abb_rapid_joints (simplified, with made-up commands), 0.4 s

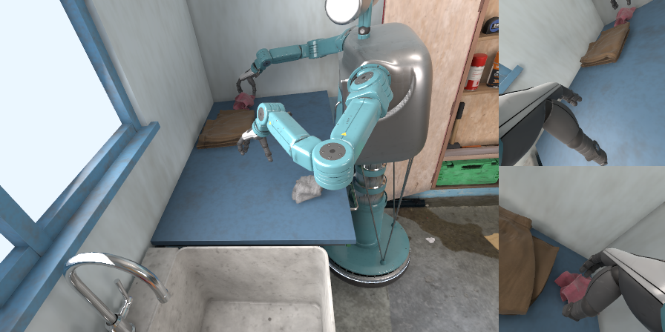R joints 63 56 -55 95 37 -70 56, 599 -374 979, 11 -4 -99, 94 -32 12, 70, tips 15 5 124, 21 90 125, 4 89 125. L joints 70 72 -64 131 64 -64 34, 431 242 1012, 0 0 -100, -89 45 0, 96, tips 15 12 123, 22 -106 124, 4 -106 125. Torso joints 327. Base. Camera 184 1077 1634, 26 -75 -61, -97 -19 -17
T_ROB_R: MoveAbsJ [62.6,55.6,-55.5,95.3,37.0,-70.1,55.7], v10, fine, tool0;
T_ROB_R: g_MoveTo 69.7;
T_ROB_R: Set_thumb [14.8,4.6,124.1];
T_ROB_R: Set_index [21.2,89.5,125.0];
T_ROB_R: Set_middle [4.3,89.1,125.3];
T_ROB_L: MoveAbsJ [69.8,72.0,-64.4,131.2,64.4,-64.0,34.0], v10, fine, tool0;
T_ROB_L: g_MoveTo 96.0;
T_ROB_L: Set_thumb [14.9,12.1,123.0];
T_ROB_L: Set_index [21.6,-105.8,124.2];
T_ROB_L: Set_middle [4.3,-106.4,125.1];
Set_torso [327.1];
Set_base [0.0,0.0,0.0];

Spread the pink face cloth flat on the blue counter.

T_ROB_R: MoveAbsJ [63.7,53.6,-55.5,87.8,40.0,-65.8,49.0], v80, fine, tool0;
T_ROB_R: g_MoveTo 70.2;
T_ROB_R: Set_thumb [14.9,4.3,124.1];
T_ROB_R: Set_index [21.2,89.7,125.0];
T_ROB_R: Set_middle [4.4,89.3,125.3];
T_ROB_L: Set_thumb [14.8,12.3,123.5];
T_ROB_L: Set_index [21.8,-106.0,124.8];
T_ROB_L: Set_middle [4.2,-105.9,125.5];
Set_base [-0.2,0.2,0.0];
